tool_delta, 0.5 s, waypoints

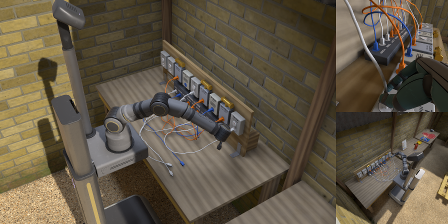R 305 1141 1244, 67 64 38, -49 0 87, 0, tips 13 30 104, 14 50 105, 5 37 62. Base. Camera 1318, -1 63 78, 100 1 0

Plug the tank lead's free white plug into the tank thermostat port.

R491502508500500500499t499505498i500494498m500500496 B500500500
